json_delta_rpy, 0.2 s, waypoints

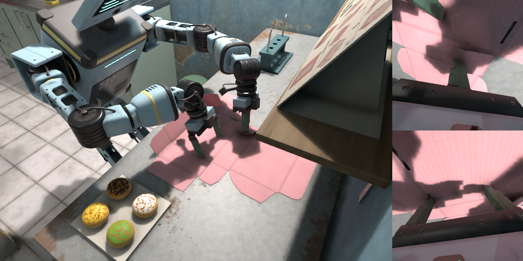R 627 -77 17, 36 0 -93, 3 100 1, 110. L 710 37 40, 20 -28 -94, 7 96 -27, 0. Camera 940 -627 657, -41 61 -67, 85 53 -3

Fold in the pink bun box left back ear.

{"right": {"position": {"x": -0.4, "y": -0.5, "z": -21.8}, "rotation": {"roll": -0.3, "pitch": 1.3, "yaw": 0.4}}, "left": {"position": {"x": -0.4, "y": 20.1, "z": 29.4}, "rotation": {"roll": 5.3, "pitch": -1.1, "yaw": 0.7}}}
